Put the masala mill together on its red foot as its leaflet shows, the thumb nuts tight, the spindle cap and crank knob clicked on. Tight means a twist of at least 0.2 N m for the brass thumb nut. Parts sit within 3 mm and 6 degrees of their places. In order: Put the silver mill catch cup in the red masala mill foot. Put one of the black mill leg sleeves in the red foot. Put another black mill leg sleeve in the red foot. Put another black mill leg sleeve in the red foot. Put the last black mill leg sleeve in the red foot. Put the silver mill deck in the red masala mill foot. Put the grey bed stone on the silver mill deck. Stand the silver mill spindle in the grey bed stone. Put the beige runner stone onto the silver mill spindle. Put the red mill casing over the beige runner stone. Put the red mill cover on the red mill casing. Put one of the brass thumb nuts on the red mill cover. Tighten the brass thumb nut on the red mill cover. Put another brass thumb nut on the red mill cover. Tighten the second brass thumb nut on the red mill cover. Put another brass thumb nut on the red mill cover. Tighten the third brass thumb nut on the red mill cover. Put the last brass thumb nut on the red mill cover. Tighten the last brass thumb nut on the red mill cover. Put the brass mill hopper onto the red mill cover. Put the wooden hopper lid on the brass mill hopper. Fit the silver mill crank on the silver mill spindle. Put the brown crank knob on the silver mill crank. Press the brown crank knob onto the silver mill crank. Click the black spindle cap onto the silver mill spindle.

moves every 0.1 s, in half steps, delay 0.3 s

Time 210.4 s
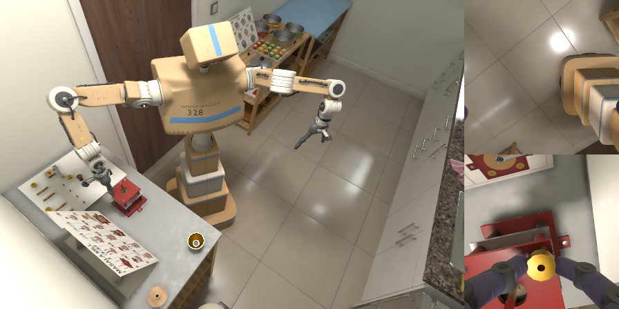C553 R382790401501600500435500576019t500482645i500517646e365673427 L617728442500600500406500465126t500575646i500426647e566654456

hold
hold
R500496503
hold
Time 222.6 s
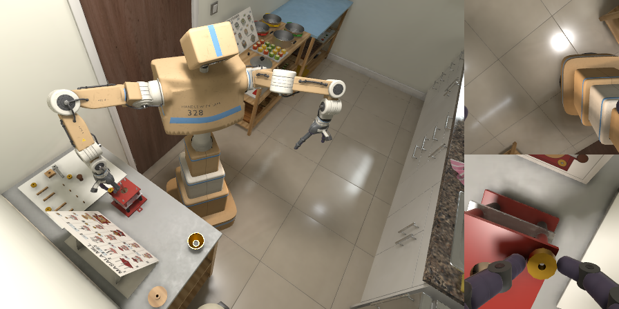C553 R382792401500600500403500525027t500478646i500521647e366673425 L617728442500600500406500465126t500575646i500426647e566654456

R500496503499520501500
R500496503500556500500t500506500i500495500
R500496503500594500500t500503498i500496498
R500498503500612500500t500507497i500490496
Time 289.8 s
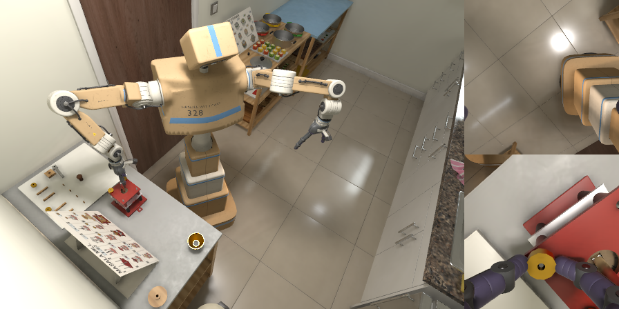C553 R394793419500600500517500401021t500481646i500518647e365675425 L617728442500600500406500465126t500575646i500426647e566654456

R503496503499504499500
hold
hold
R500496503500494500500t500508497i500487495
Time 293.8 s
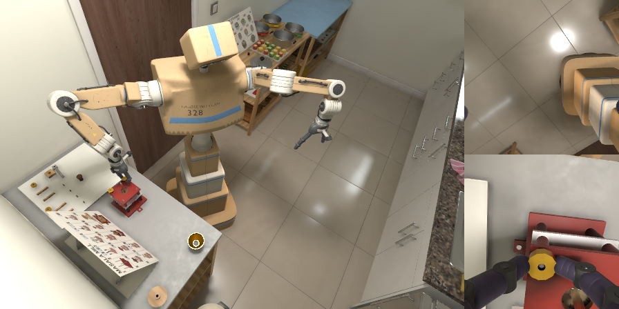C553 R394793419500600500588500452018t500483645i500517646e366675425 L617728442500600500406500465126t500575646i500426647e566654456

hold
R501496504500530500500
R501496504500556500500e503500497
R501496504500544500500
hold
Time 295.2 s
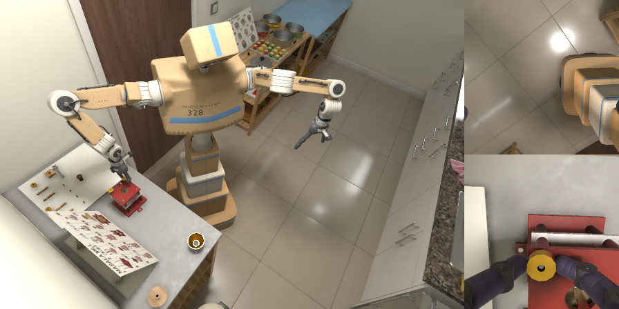C553 R395793419501600500582500443023t500479646i500519647e366675425 L617728442500600500406500465126t500575646i500426647e566654456

hold
Rt500499500
hold
Rt500499500
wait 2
R497476503t500496500i500504500
R489456506
R476458510
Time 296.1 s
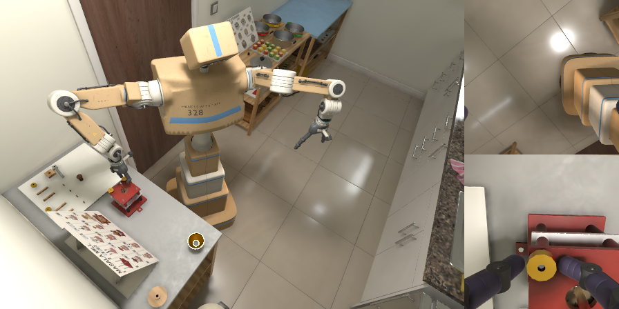C553 R394793419501600500582500442029t500477646i500523647e366675425 L617728442500600500406500465126t500575646i500426647e566654456

R462474512
R450490515
R443506516
R439528518
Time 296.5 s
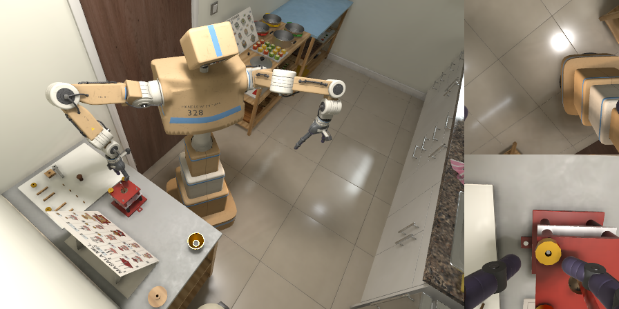C553 R392787419500600500582500442036t500473646i500526647e367667428 L617728442500600500406500465126t500575646i500426647e566654456

R433546518
R429558519
R426562522
R425562523
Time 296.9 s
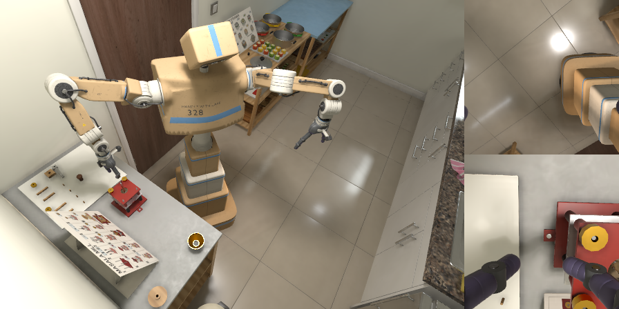C553 R379789422501600500582499442037t500473646i500526647e365665433 L617728442500600500406500465126t500575646i500426647e566654456

R429558519
R443546516
R460532514
R480514508
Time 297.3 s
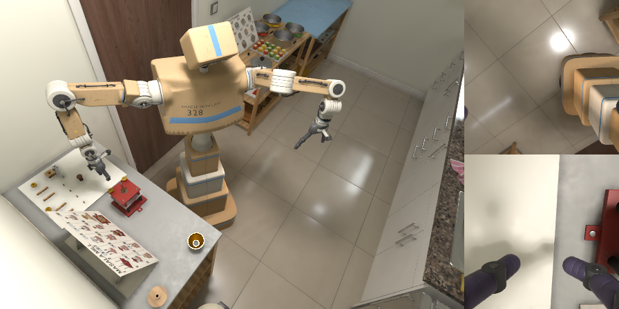C553 R363803426501600500582499443037t500473646i500526647e359677435 L617728442500600500406500465126t500575646i500426647e566654456

hold
hold
hold
R500498503
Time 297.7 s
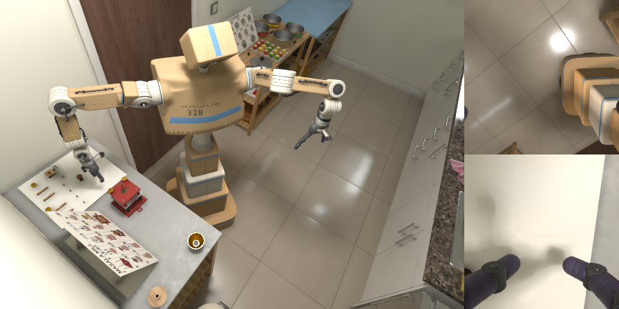C553 R353811428501600500582499443037t500473646i500526647e357685436 L617728442500600500406500465126t500575646i500426647e566654456

B495497506
B488492517
B480487527
B472482538
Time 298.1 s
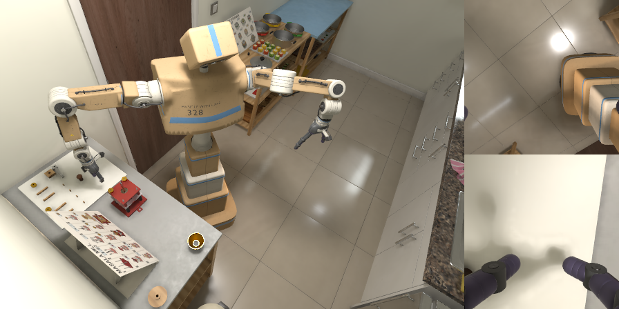C553 R353811428500600500582500443037t500473646i500526647e357685436 L617728442500600500406500465126t500575646i500426647e566654456

B465477547
B460474554
B456471559
B453468564
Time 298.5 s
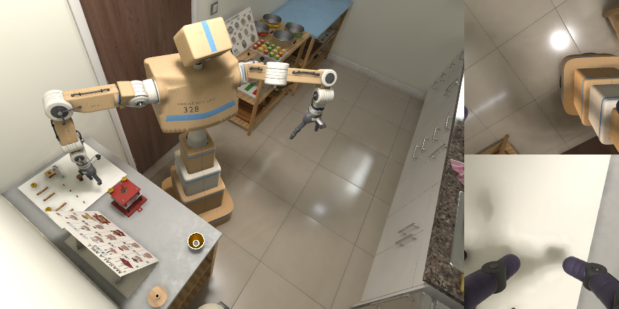C553 R351811423500600500587500451037t500473646i500526647e354685432 L612728462500600500410500456126t500575646i500426647e560654468

B453468564
R500498500 B454469562
B456470560
B460473555
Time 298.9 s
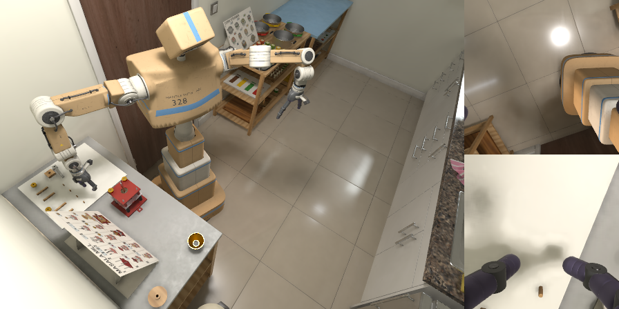C553 R346811412500600500595500468037t500473646i500526647e348685422 L596728499500600500420500440126t500575646i500426647e545654495

B467478545
B473482536
B480487527
B489493515
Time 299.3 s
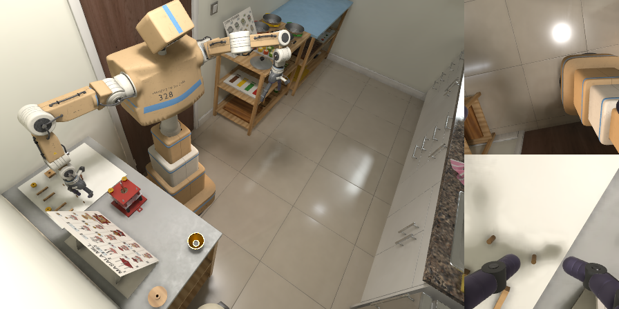C553 R345811401501600500599499484037t500473646i500526647e345685411 L575728530500600500431500427126t500575646i500426647e526654518

hold
hold
hold
hold
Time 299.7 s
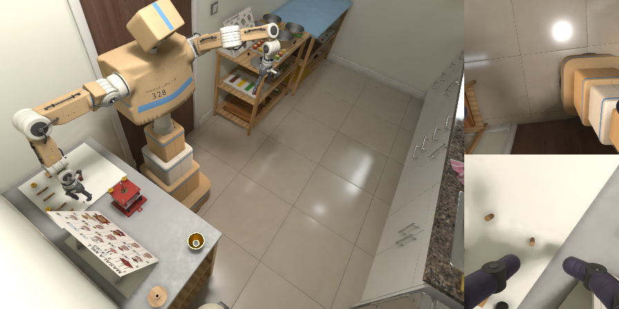C553 R344811397500600500600500491037t500473646i500526647e344685405 L565728541500600500436500423126t500575646i500426647e515654528

hold
hold
hold
hold
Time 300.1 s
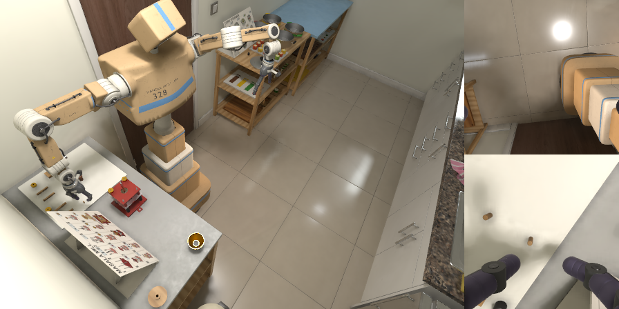C553 R345811397500600500600500491037t500473646i500526647e344685405 L566728541500600500436500423126t500575646i500426647e515654528

hold
hold
R479498498500488500500
R458498491500474500500
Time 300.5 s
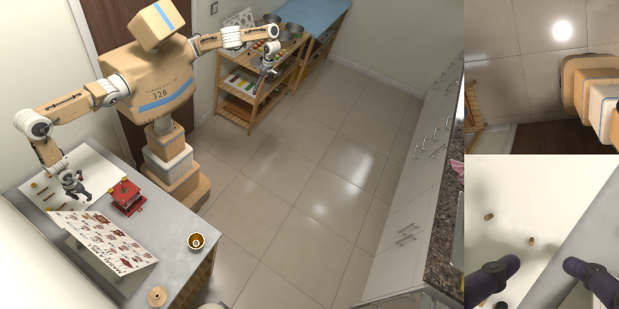C553 R345811397500600500600500491037t500473646i500526647e344685405 L566728541500600500436500423126t500575646i500426647e515654528

R439500487500462500500
R431500484500450500500
R428500484499444501500
R431500484497444500500
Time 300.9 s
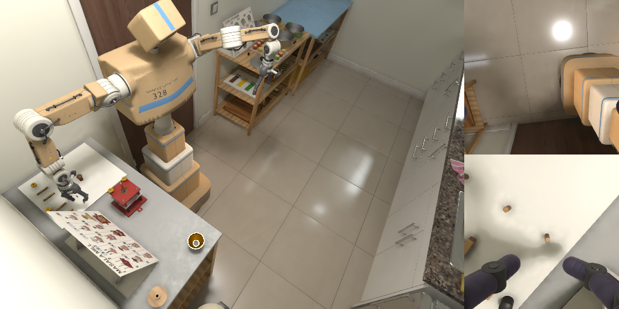C553 R339811395500600501600500504037t500473646i500526647e344685405 L566728541500600500436500423126t500575646i500426647e515654528

R431500484497442500500
R432500485500442500500
R428500484499444501500
R430500482497448500500
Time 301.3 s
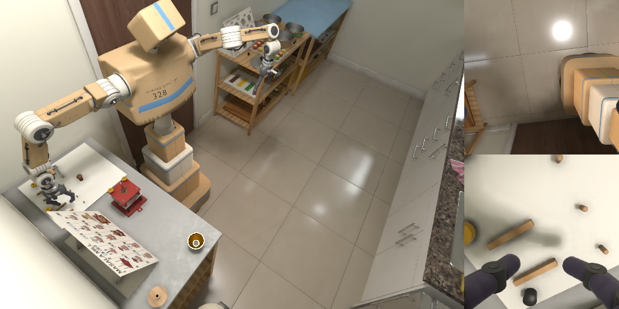C553 R323812391500600500590500544037t500473646i500526647e342689406 L566728541500600500436500423126t500575646i500426647e515654528

R439500487497460500500
R455500491499472501500
R476498495499486501500
hold
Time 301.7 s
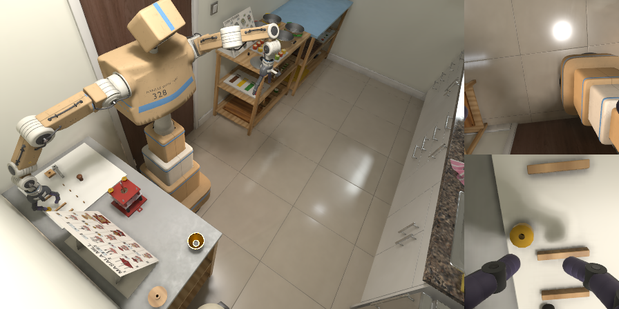C553 R308813387501600500564499577037t500473646i500526647e339697408 L566728541500600500436500423126t500575646i500426647e515654528

hold
hold
R500514503
R500530506
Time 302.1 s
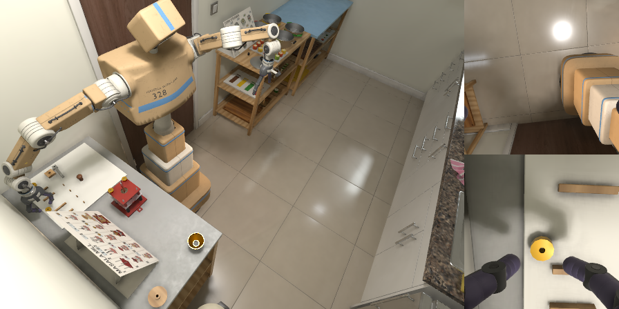C553 R304813385500600500557500582037t500473646i500526647e337702410 L566728541500600500436500423126t500575646i500426647e515654528

R499536504
R500534503
R501520504
hold
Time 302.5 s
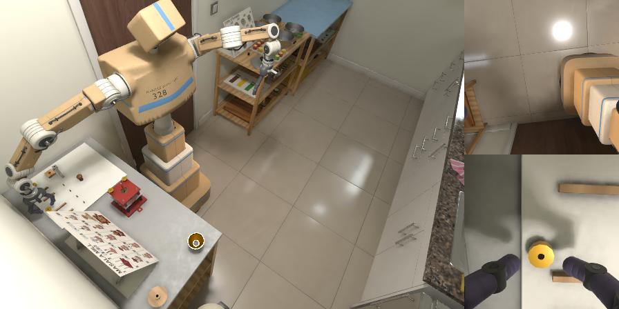C553 R304818386500600500557500582037t500473646i500526647e336705411 L566728541500600500436500423126t500575646i500426647e515654528

hold
hold
Rt500504500i500495500
hold
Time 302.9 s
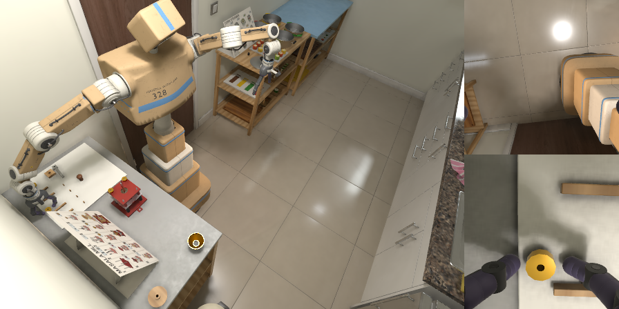C553 R304822386500600500557500582037t500473646i500526647e336710413 L566728541500600500436500423126t500575646i500426647e515654528

Rt500504500i500495500
Rt500504500i500495500
Rt500504500i500495500
Rt500504500i500495500
Rt500499500i500499500
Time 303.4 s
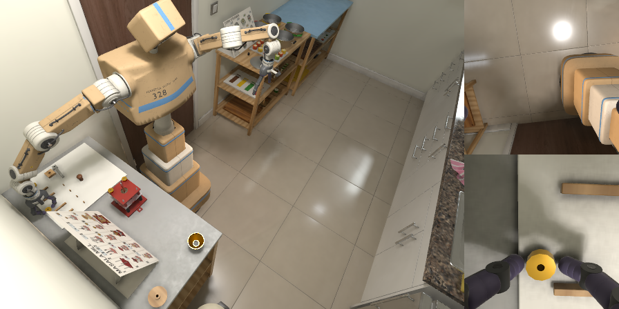C553 R304822386500600500557500582029t500477646i500522647e336710413 L566728541500600500436500423126t500575646i500426647e515654528

Rt500504499i500493498
Rt500509497i500486495
Rt500513496i500482493
Ri500484493
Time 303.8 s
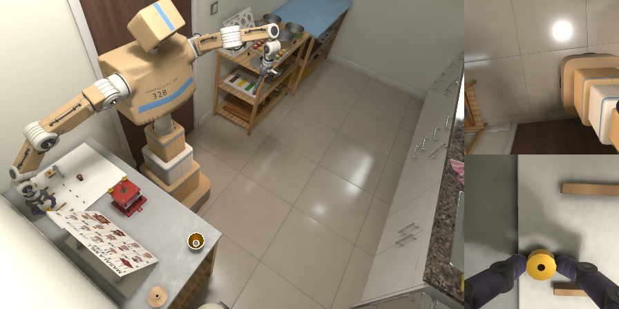C553 R304822386500600500557500582023t500479646i500519647e336710413 L566728541500600500436500423126t500575646i500426647e515654528

Rt500513495i500483493
hold
hold
R507476502500494500500
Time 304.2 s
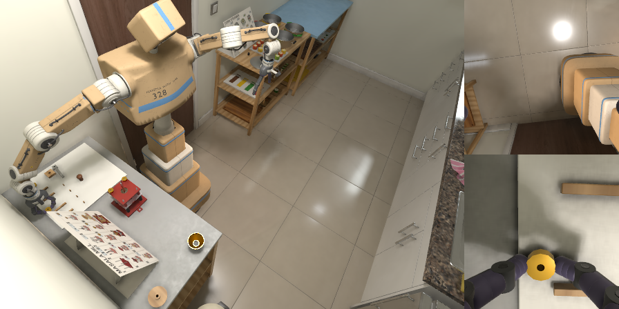C553 R304822386500600500557500582020t500481646i500517646e336710413 L566728541500600500436500423126t500575646i500426647e515654528

R520454503500486500500
R544440505500478500500
R565434506500472500500
R578432505501468499500
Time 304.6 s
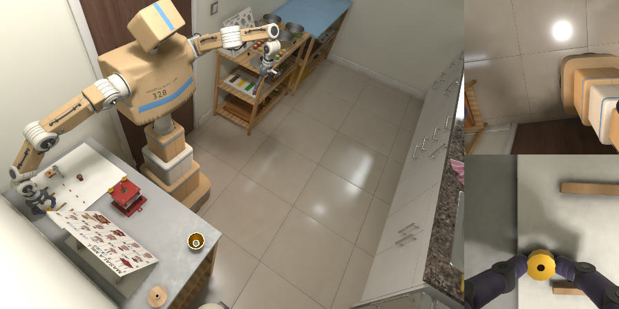C553 R304821386500600500556500583019t500481646i500517646e336708412 L566728541500600500436500423126t500575646i500426647e515654528

R581434505501464499500
R583436505501460499500
R585436507501460499500
R585434507501460499500
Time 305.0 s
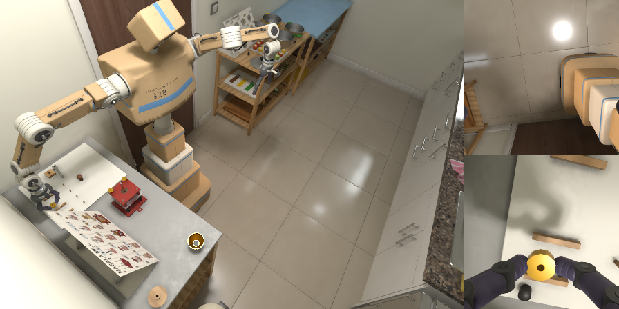C553 R317807386500600499538501592019t500481646i500517646e342689406 L566728541500600500436500423126t500575646i500426647e515654528

R583434505501458499500
R581436505501456499500e561438499
R581438505501456499500e565440504
R582438507501458499500e564442511
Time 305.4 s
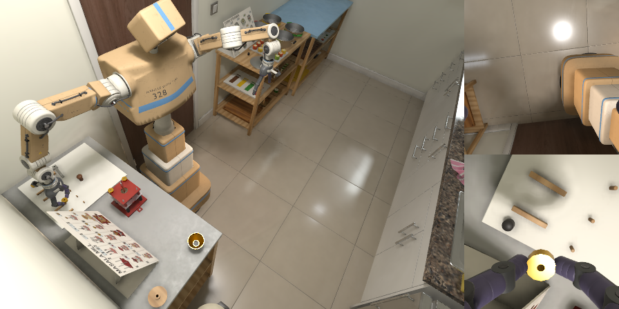C553 R335794387499600499509501600019t500481646i500517646e353671404 L566728541500600500436500423126t500575646i500426647e515654528

R583436505501458499500e561442519
R583434505501456499500e542440532
R582436507501458499500e515446538
R582436507501460499500e499450542
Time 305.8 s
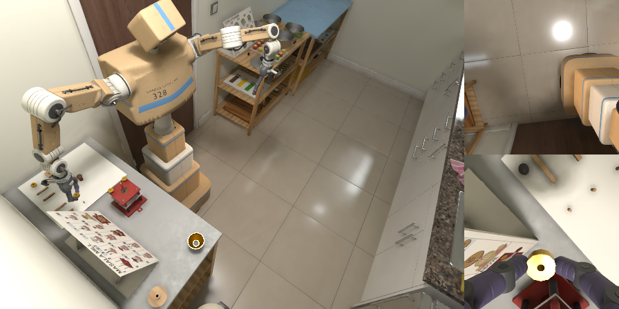C553 R353780388500600499476501597019t500481646i500517646e367657405 L566728541500600500436500423126t500575646i500426647e515654527

R579438507501462499500e494462540
R581436505500462500500e494470537
R582436504500464500500e493476530
R578438505501468499500e491486520
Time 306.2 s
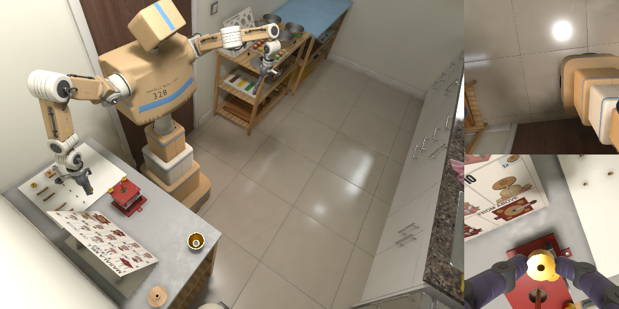C553 R372767388500600500447500585019t500481646i500517646e372644413 L566728541500600500436500423126t500575646i500426647e515654527

R573442507501470499500e491494511
R561452505500476500500e494500503
R542466503500486500500e500504497
R523480503501494499500e503502494
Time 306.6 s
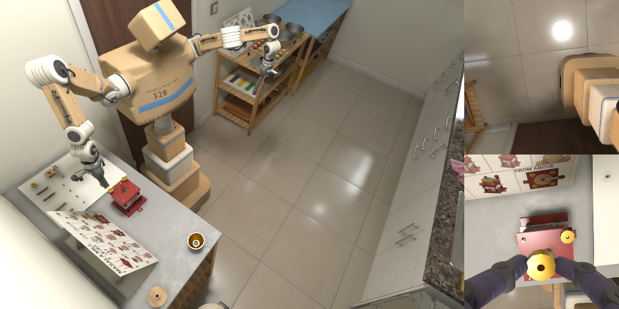C553 R390753389500600500426500567019t500481646i500517646e370638421 L566728541500600500436500423126t500575646i500426647e515654527

Re503502494
hold
hold
hold
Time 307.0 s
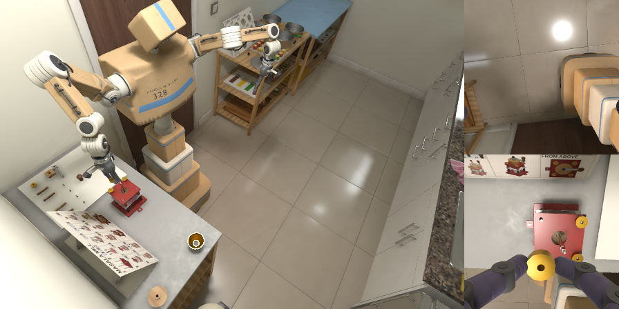C553 R400746389500600500418500557019t500481646i500517646e369638422 L566728541500600500436500423126t500575646i500426647e515654527

R500504503e497514494 L499506504e503508503
R499516501e490530490 L499518504e501520501
R497528503e487544490 L500530503e501532501
R499540504e489554486 L499540501e503542500
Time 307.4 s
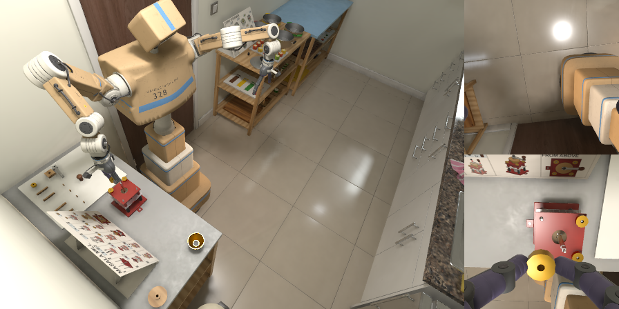C553 R400746389500600500418500557019t500481646i500517646e368638421 L566728541500600500436500423126t500575646i500426647e515654527

R500550503e492560483 L497550503e504550496
R500546503e495556486 L499548504e504548496
R499538504e496548493 L500538503e503542500
R500532503e497546494 L499534504e501538501
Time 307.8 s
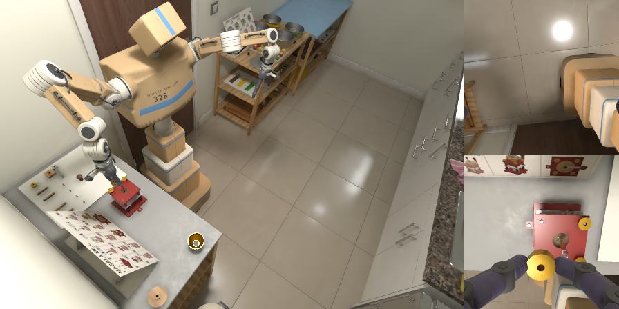C553 R400753389500600500418500557019t500481646i500517646e365647419 L566735541500600500436500423126t500575646i500426647e515660527

R500534503e499546493 L499538504e503540500
R500538503e499548493 L499540504e503542500
R499538504e499548493 L500538503e503542500
R499536504e497546494 L500538503e503540500
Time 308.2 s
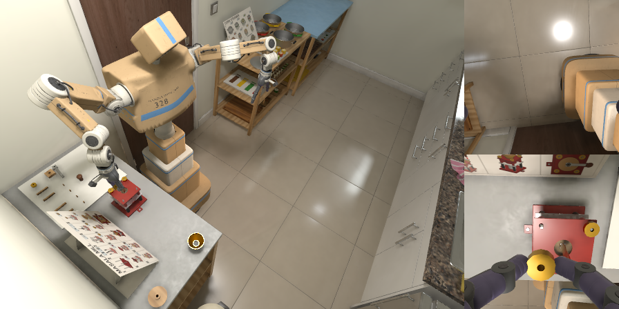C553 R400763389500600500418500557019t500481646i500517646e363658418 L566744541500600500436500423126t500575646i500426647e515670527

R500534503e500546494 L500536503e503540500
R500534503e500546494 L499536504e503540500
R500536503e499548493 L499538504e503540500
R497536503e497550491 L500540503e503542500
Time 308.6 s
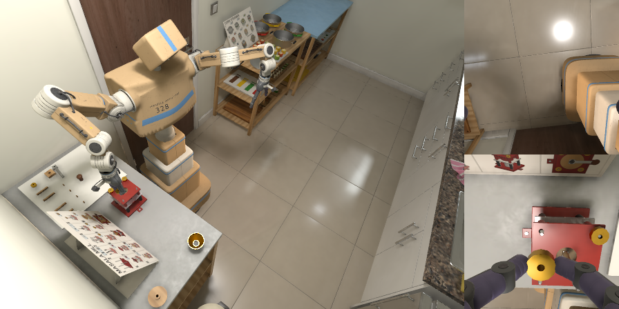C553 R400772389500600500418500557019t500481646i500517646e361668417 L566754541500600500436500423126t500575646i500426647e515678526

R497530503e496546496 L499532501e501538501
R500520503e496540499 L499520504e501530504
R501508504e497526497 L499508504e501516504
Re501508496
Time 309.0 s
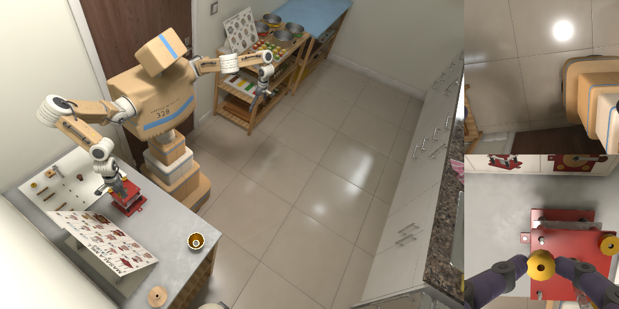C553 R400780389500600500418500557019t500481646i500517646e360679416 L566762541500600500436500423126t500575646i500426647e515687526

hold
hold
hold
hold
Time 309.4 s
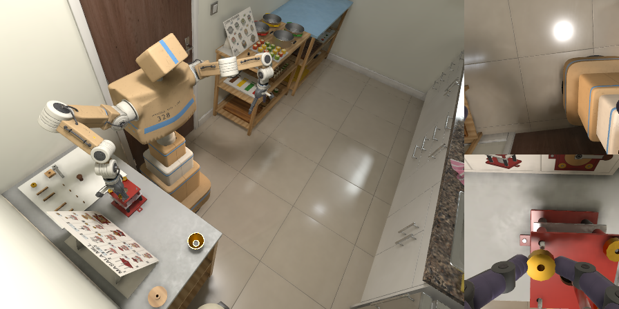C553 R400783389501600500418500557019t500481646i500517646e358684416 L566765541500600500436500423126t500575646i500426647e515691527

R497500503
R497504503
R497506503
R499508504
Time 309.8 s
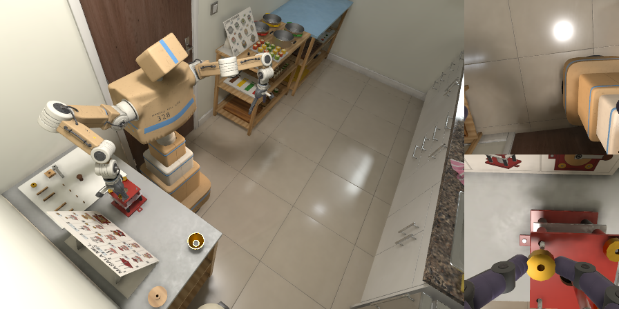C553 R400783389500600500418500557019t500481646i500517646e358684416 L566765541500600500436500423126t500575646i500426647e515691526

R499508504
R500506503
R500506503
R500508503
